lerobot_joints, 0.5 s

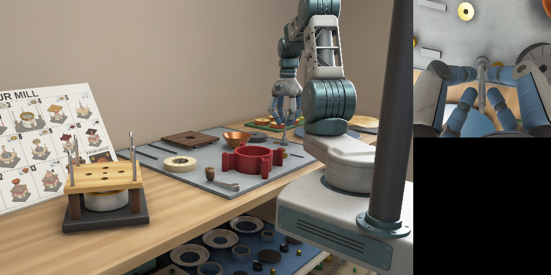R joints 35 6 19 100 0 61 -9, 484 -354 103, 0 0 -100, 84 -54 0, 28, tips 0 -23 157, 23 0 157, 0 24 157, -24 0 158. Torso joints 586. Base. Camera -265 817 397, 68 -69 -26, -71 -70 0
{"j1.pos": 35.5, "j2.pos": 6.2, "j3.pos": 19.1, "j4.pos": 100.2, "j5.pos": 0.2, "j6.pos": 60.6, "j7.pos": -9.2, "grip.pos": 17, "thumb_x.pos": 0.0, "thumb_y.pos": -23.1, "thumb_z.pos": 157.3, "index_x.pos": 23.1, "index_y.pos": 0.0, "index_z.pos": 157.2, "middle_x.pos": 0.0, "middle_y.pos": 23.7, "middle_z.pos": 157.5, "ring_x.pos": -23.5, "ring_y.pos": 0.0, "ring_z.pos": 157.6, "t1.pos": 586.5, "forward.pos": 0.0, "left.pos": 0.0, "turn_left.pos": 0.0}

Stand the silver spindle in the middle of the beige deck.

{"j1.pos": 35.4, "j2.pos": 6.2, "j3.pos": 19.4, "j4.pos": 100.5, "j5.pos": 0.2, "j6.pos": 60.0, "j7.pos": -9.2, "grip.pos": 10, "thumb_x.pos": 0.0, "thumb_y.pos": -17.2, "thumb_z.pos": 157.4, "index_x.pos": 17.7, "index_y.pos": 0.0, "index_z.pos": 157.3, "middle_x.pos": 0.0, "middle_y.pos": 18.7, "middle_z.pos": 157.5, "ring_x.pos": -18.5, "ring_y.pos": 0.0, "ring_z.pos": 157.6, "t1.pos": 586.4, "forward.pos": 0.0, "left.pos": 0.0, "turn_left.pos": 0.0}
